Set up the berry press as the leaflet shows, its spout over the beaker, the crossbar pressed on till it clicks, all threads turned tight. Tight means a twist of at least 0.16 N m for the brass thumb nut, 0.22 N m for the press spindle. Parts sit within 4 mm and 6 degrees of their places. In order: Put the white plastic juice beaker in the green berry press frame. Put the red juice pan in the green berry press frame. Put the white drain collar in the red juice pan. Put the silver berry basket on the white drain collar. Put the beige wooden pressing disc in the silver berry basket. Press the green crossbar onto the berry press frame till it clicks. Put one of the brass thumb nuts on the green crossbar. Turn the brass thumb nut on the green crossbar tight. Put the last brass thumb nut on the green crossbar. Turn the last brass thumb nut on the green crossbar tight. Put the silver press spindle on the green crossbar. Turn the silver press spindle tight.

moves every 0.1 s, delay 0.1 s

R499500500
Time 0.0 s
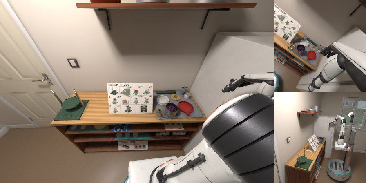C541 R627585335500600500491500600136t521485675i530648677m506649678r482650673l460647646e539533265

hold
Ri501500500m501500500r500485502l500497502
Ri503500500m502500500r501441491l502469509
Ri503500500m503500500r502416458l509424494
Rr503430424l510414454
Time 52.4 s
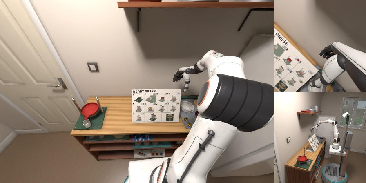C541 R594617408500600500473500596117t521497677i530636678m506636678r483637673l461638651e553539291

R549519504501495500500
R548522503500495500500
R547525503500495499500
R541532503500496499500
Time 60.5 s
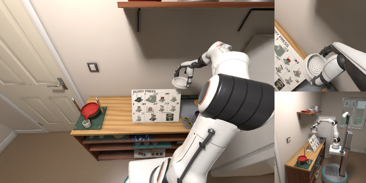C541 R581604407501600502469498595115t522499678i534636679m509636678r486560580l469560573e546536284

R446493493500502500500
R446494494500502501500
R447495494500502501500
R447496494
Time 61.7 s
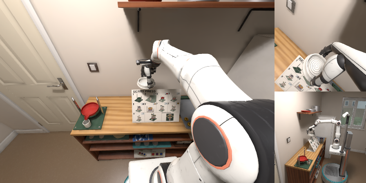C541 R510600400501600501478499598115t522499678i534636679m509636678r486560580l469560573e535533266

R446500495500502501500
R448500495500502501500
R448501494
R448501494500501501500
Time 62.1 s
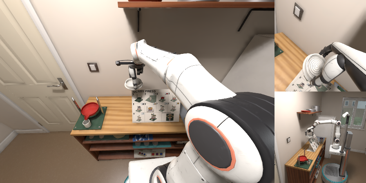C541 R486601398502600501482499598115t522499678i534636679m509636678r486560580l469560573e533533270

R447502494500502501500
R448502494
R447503494500501501500
R448503494501502501500
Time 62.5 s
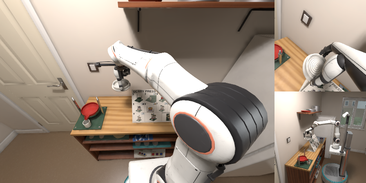C541 R460602395502600501485500599115t522499678i534636679m509636678r486560580l469560573e526534277

R448504494500502501500
R448504494500502501500
R448506495
R448507494500501501500
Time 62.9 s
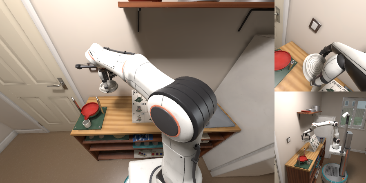C541 R439604393502600501488499599115t522499678i534636679m509636678r486560580l469560573e515538285

R449508494500502501500
R450509494501502501500
R449511494
R449512494500501501500
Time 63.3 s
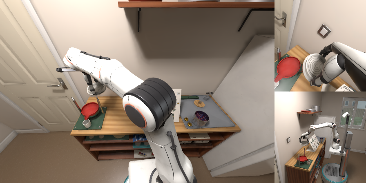C541 R416609391502600501491499600115t522499678i534636679m509636678r486560580l469560573e500545292

R452519494500502501500
R459527495
R470537496
R481545498
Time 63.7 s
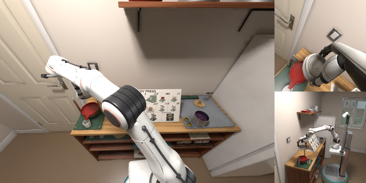C541 R396619389502600501493499600115t522499678i534636679m509636678r486560580l469560573e486556297

R492549498
R498552498
R502549499
R503544499
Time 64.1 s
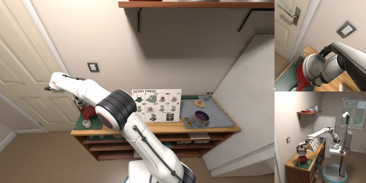C541 R392645389502600501493499600115t522499678i534636679m509636678r486560580l469560573e483560299

R503535499
R502525499
R502512500
hold
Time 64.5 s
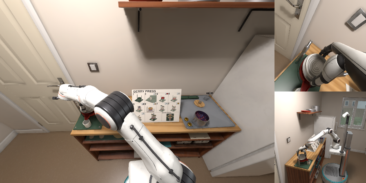C541 R392657389501600501493499600115t522499678i534636679m509636678r486560580l469560573e481562300

R502497499500500501500
hold
Ri498479502r499501499
R502500499
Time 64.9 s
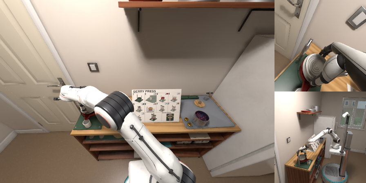C541 R392657389500600501493499600115t522499678i534636679m509636678r486560580l469560573e481562300

R503502498501500501500
R503503498
R502503499500500501500
R501504499500500501500
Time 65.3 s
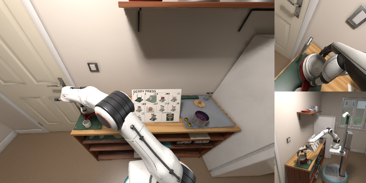C541 R392658389499600502493498600115t522499678i533636679m509636678r485561579l469560573e482561300

R502505499
R501504499
R501504499
R501504499
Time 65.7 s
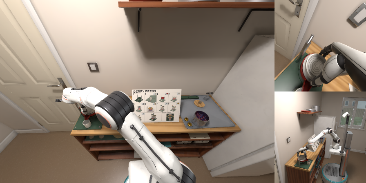C541 R393661389499600501493499600115t522499678i533636679m509636678r485561579l469560573e481562300

R501503499
R501503499
R501504499
hold
